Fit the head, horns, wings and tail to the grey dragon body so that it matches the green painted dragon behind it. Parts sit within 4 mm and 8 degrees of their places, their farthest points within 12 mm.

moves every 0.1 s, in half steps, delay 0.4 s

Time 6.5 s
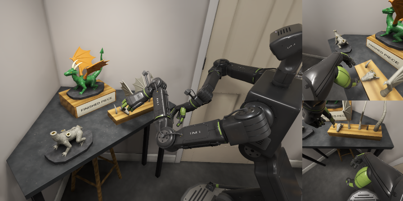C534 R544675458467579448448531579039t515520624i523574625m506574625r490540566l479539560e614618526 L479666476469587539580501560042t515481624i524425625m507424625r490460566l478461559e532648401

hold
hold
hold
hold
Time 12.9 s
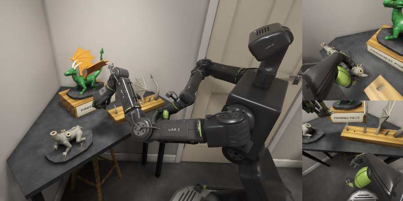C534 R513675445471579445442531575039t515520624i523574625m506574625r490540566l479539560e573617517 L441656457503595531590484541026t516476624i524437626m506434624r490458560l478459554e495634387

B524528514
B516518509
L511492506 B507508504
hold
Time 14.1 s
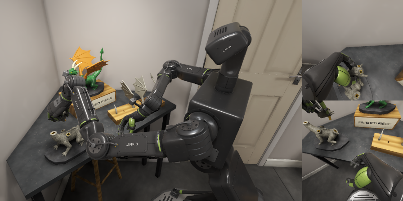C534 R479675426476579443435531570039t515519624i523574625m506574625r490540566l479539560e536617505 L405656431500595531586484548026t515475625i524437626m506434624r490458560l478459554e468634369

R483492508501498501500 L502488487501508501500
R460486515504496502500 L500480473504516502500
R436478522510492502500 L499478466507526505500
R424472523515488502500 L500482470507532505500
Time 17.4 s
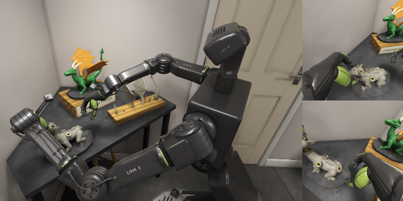C534 R432661443485592463417509556039t515519624i523574625m506574625r490540566l479539560e524603491 L403651403526588540586498449026t515475625i524437626m506434624r490458560l478459554e471638335

Lt502492498i499506498r500500498l500500499
L504502502t502489498i499507498m500503500r500499498l500500498
L501506501t502484496i498511497m500505499r500499498
L501512501497500500500t502481495i498512496m500506498l501499499
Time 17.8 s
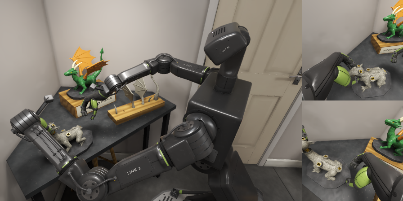C534 R432661443485592463417509556039t515519624i523574625m506574625r490540566l479539560e524603491 L403651403526588540586498449025t515475625i524436626m506434624r490458560l478459554e471638335

L503516503t503480494i498515495m500506497r500499499l500499499
L504520504m500506498
L504522504m500505498r500500499
L504524504
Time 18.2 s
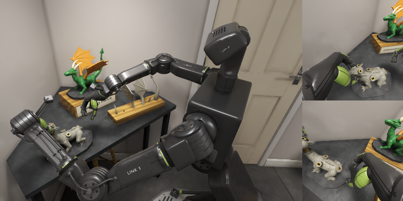C534 R432661443485592463417509556039t515519624i523574625m506574625r490540566l479539560e524603491 L402652402526588540586498449022t515473624i524436626m506437624r490457557l478459552e471638335

L504520504e503502495
Le502502496
hold
hold
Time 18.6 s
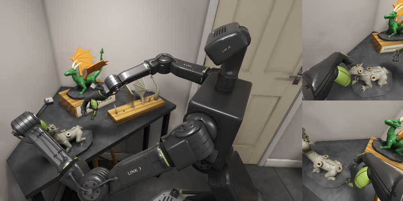C534 R432661443485592463417509556039t515519624i523574625m506574625r490540566l479539560e523603491 L402654402526588540586498450022t516474624i525437625m506438624r490457556l478458551e471639335

L504514502498498504500t502476493i496516495m500505498
L504520502495496507500t503468488i496520493m500509496
L504518502t504466487
Li496520492m499509496
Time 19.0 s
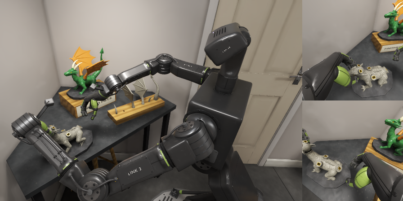C534 R432661443485592463417509556039t515519624i523574625m506574625r490540566l479539560e523603491 L402655403526588540586497449022t516474624i525437625m506438623r490457556l478458551e471639334

hold
hold
R508500515 L501506501499500501500
R515500529 L500496500t503474491i498516494m500507497
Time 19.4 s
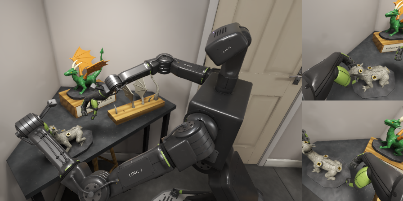C534 R432660443485592463417509556039t515519624i523574625m506574625r490540566l479539560e523603491 L403656402522589539587500451021t516473624i524437625m506439623r490457556l478458551e472640333

R524498545 L500496500t501491498i499505499m500502499
R530496551 L501494499t500501500i500499500m500499500
R527496548 L500486494t500503500i499496500m500497500
R523498538 L496476490501500501500t500504500i500495500m500495500
R514498519 L495462486t500507500i500490500m500490501r500501502l501502502
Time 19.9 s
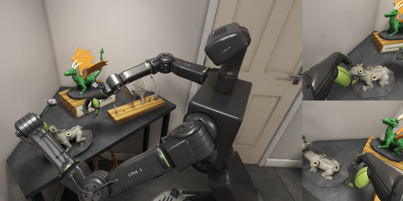C534 R435661448485592463417509556039t515519624i523574625m506574625r490540566l479539560e527603495 L402655403523589539587500450022t515474624i524437625m506439624r490457556l478458551e472640333

L500454482t500498500i500501500m500497502r500503510l501503508
L514450480t500489499i500507499m500503500r500502509
R504498502 L536454484497500503500t500493500i500505500m500503501
L571470501493502507500t501491498i500504499m500504499
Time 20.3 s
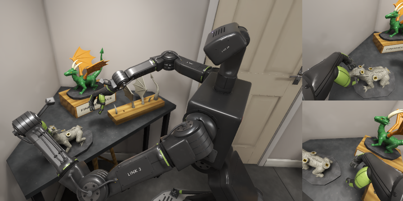C534 R439661456485592463417509556039t515519624i523574625m506574625r490540566l479539560e532603502 L401651401522589539587500451032t515479624i524431626m506433624r490457557l478459552e471638333

L597492521490504509500t502482495i499508498m500508497r500500498l501499498
L607508539482508513500t500501500i500499500m501500500r500500501l500500501
L603514550479510519500i500496501l500500501
R501498501 L596518556476512521500t499511503
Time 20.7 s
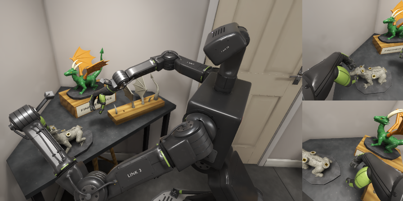C534 R439661456485592463417509556039t515519624i523574625m506574625r490540566l479539560e532603502 L408643397520591537587501450022t515471624i524436625m506434625r490460566l479461559e473636327

L589520557476516524500
L583520557477518526500
L580522557479520524500
L576522555479520524500
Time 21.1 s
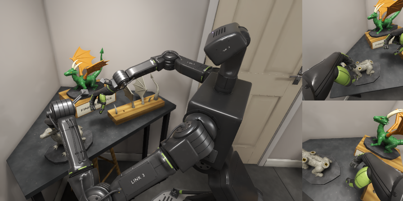C534 R439661456485592463417509556039t515519624i523574625m506574625r490540566l479539560e532603502 L429646406509597523583506445021t515471624i523435625m507434625r490460566l478461560e476640324

L573522555482522524500
L569522554484522525500
L568524552484524525500
L567524551486524526500
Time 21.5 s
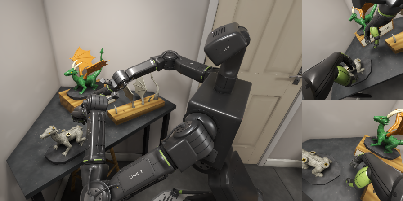C534 R439661456485592463417509556039t515519624i523574625m506574625r490540566l479539560e532603502 L446650417492599508573511432024t515473624i523434625m507434625r490460566l478461560e475643331

L565524549486526526500
L562524549487526525500
L557522546489524523500
L537514526495516515500
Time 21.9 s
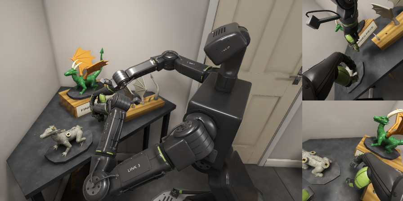C534 R439661456485592463417509556039t515519624i523574625m506574625r490540566l479539560e532603502 L459655428473596500557516420024t515473624i523434625m507434625r490460566l478461560e474647340

L515504508
hold
L500498500500500500500
L504500502499502501500
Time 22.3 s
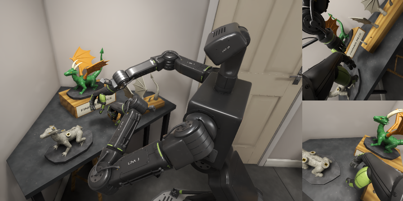C534 R439661457485592463417509556039t515519624i523574625m506574625r490540566l479539560e532603502 L470659436458591499541518411024t515473624i523434625m507434625r490460566l478461560e475650349

L524510518495510510500
L546520537493520519500e503506530
L554524546493526525500
L553524544493528528500
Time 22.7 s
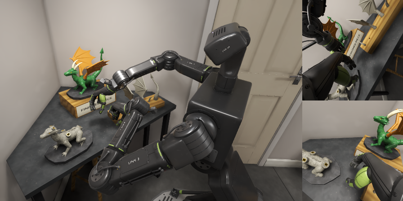C534 R439661456485592463417509556039t515519624i523574625m506574625r490540566l479539560e532603502 L470660436457591499540518410024t515473624i523434625m507434625r490460566l478461560e475650349

L551524543494528527500
L550522541496528525500
L550524541497528524500
L547524541497528524500
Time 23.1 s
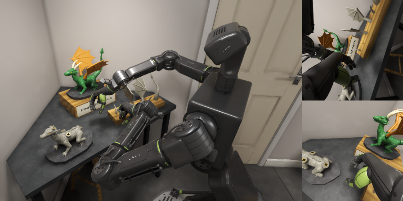C534 R439661457485592463417509556039t515519624i523574625m506574625r490540566l479539560e532603502 L480664445443582503521518404024t515473624i523434625m507434625r490460566l478461560e476652356

L546522542499530525500e503500524
L546520542500530527500
L542520541501528526500
L542520541501528526500
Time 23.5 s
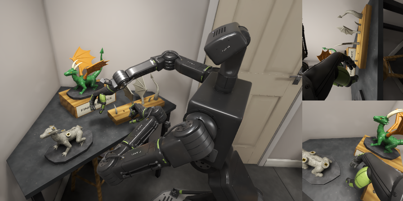C534 R439661457485592463417509556039t515519624i523574625m506574625r490540566l479539560e532603502 L490669454430570515497518402024t515473624i523434625m507434625r490460566l478461560e479654362

L539520540501528526500
L539518543503528524500e500494524
L536516543506528524500
L534514544506528524500
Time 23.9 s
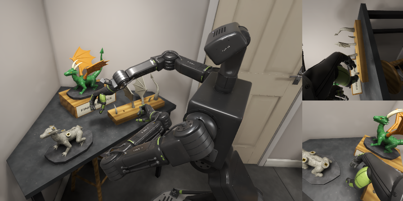C534 R439661457485592463417509556039t515519624i523574625m506574625r490540566l479539560e532603502 L499673464422555531473515405024t515473624i523434625m507434625r490460566l478461560e480655367

L534514544506528524500
L533512546507528526500
L530512548508528527500e503492527
L530512551510528526500e504492531
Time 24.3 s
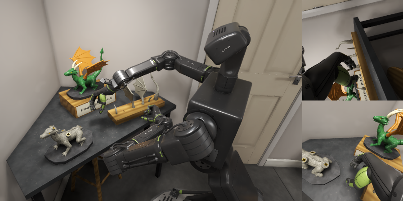C534 R439661457485592463417509556039t515519624i523574625m506574625r490540566l479539560e532603502 L507676474422539548452511413024t515473624i523434625m507434625r490460566l478461560e481654373

L531510561511526525500e512494540
L533508573510524523500
L529502587509520519500
L520500592506516513500e545514551
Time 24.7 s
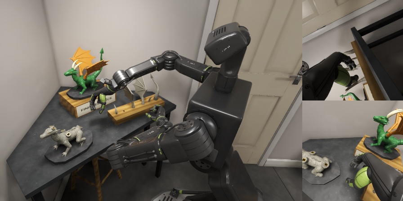C534 R439661457485592463417509556039t515519624i523574625m506574625r490540566l479539560e532603502 L514678485427520566434505425024t515473624i523434625m507434625r490460566l478461560e483654379

L500500581e548526532
L483502558501504501500e542526517
L483500529e522516507
Le506506500
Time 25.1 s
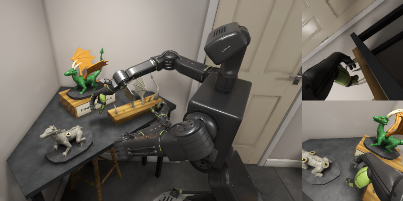C534 R439661457485592463417509556039t515519624i523574625m506574625r490540566l479539560e532603502 L520679504436505577423500436024t515473624i523434625m507434625r490460566l478461560e490654390

hold
hold
hold
hold
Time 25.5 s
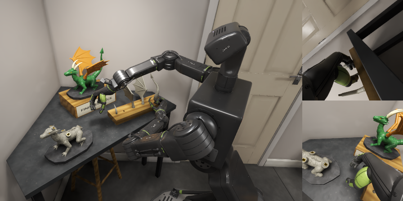C534 R439661457485592463417509556039t515519624i523574625m506574625r490540566l479539560e532603502 L518680512437504578422499437024t515473624i523434626m507434625r490460566l478461560e496658393

R500498497
R500498494 L499496496
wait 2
L501498499
hold
L495496507
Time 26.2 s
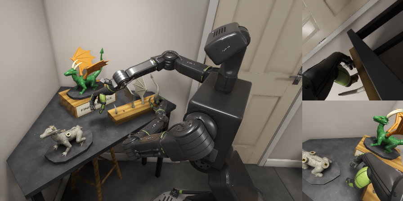C534 R439661456485592463417509556039t515519624i523574625m506574625r490540566l479539560e531603502 L518679512437504578422499437024t515473624i523434626m507434625r490460566l478461560e495658392

L485492519500502497500e512504505
L477490528t500496500i500502500m499501500r500500499e515506508
R501498499 L476496527t500492498i500504499m499503499r500500498l501500498e515502514
L482498519t500497500i500501500m500501500r500500499l501500500
Lt500495499i500503499m500503499r500500499l500500499
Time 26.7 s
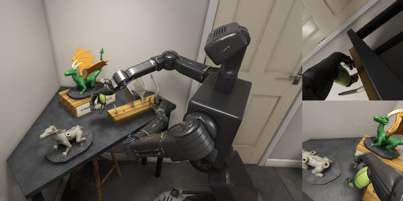C534 R439661456485592463417509556039t515519624i523574625m506574625r490540566l479539560e531603502 L517679513437504578422499437024t515473624i523434626m507434625r490460566l478461560e496658393

Lt500501500i500500501m500499500r500500501l500500501
Lt500502500m500501500
Lt500499501i500504500m500503501
Lt500498501i500506500
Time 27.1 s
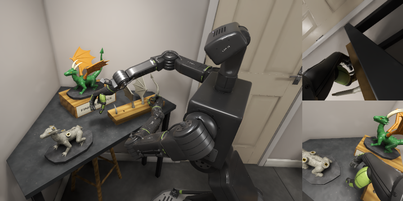C534 R439661457485592463417509556039t515519624i523574625m506574625r490540566l479539560e531603502 L512679519438505578422500438017t515468624i523437625m506436625r490460565l479461559e498658395

Li500506500m500504501
Lt500496500i500505500m500505500
Lt500495500i500502500m500505500
Lt500499500m500506500
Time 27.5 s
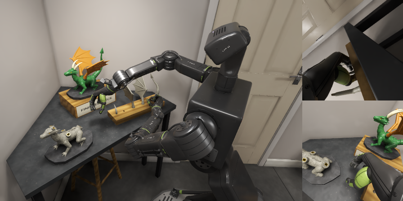C534 R439661456485592463417509556039t515519624i523574625m506574625r490540566l479539560e531603502 L512679519438505578422500438012t515467624i524441626m506439625r490460566l479461560e498658395

Li500501499m500506500
Lt500494498i499505498m500502498
Lt501488497i499507498m500501498r500500497l500500498
Lt500489497i499506499l501500497
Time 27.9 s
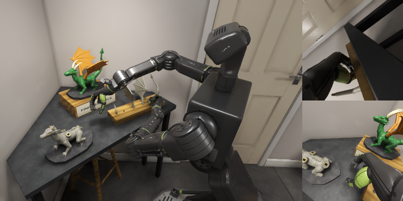C534 R439661457485592463417509556039t515519624i523574625m506574625r490540566l479539560e531603502 L513679519438505578422500438007t515465625i524443626m506444626r490460566l479461560e498658395

Lm500503498r500500497
Lt501492498i499506498r500500497l501499497
Lr500500497
hold
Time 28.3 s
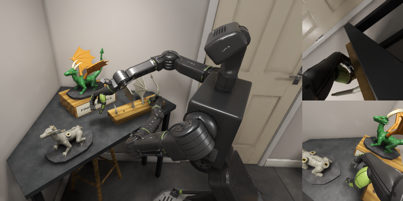C534 R439661457485592463417509556039t515519624i523574625m506574625r490540566l479539560e531603502 L513679519438505578422500438005t515464625i524443626m506443626r490460564l479461558e498658395

Lt501491497r500500497l500500498
L499494499l500500498
L499490499i498506498r500499497l500500498
L500484500t501491497m499504498l500499498
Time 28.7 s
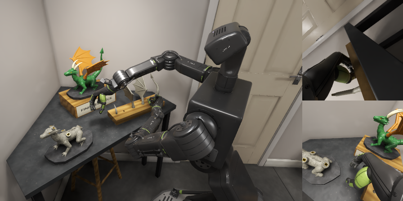C534 R439661457485592463417509556039t515519624i523574625m506574625r490540566l479539560e531603502 L513679518438505578422500438005t515464625i524444626m507444625r490460561l479460555e498658395

L501480499
L500478497r499499499
L500476497
L501480499r499499499l500499499
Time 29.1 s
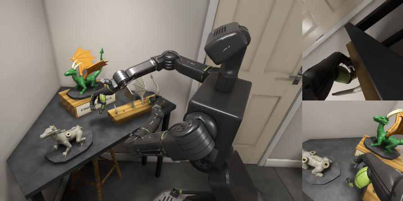C534 R439661457485592463417509556039t515519624i523574625m506574625r490540566l479539560e531603502 L512677519438505578422500438005t515464625i524443626m507444625r491459558l479460552e497657395

L503488497
hold
hold
hold
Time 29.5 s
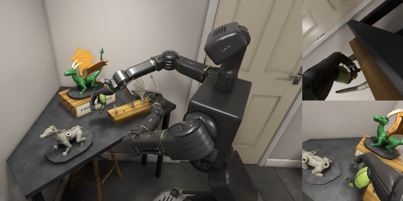C534 R439661456485592463417509556039t515519624i523574625m506574625r490540566l479539560e531603502 L512673519438505578422500438005t515464625i524444626m506444625r490458557l478459551e495655396

R493480480503498503500 L500472492
R484462461508496506500 L501450480
R479450446516492512500 L499452448500494503500e464490468
R476448441523488520500 L493468417498486504500e468508446
R477444438526486523500 L484480404498478504500e475514439
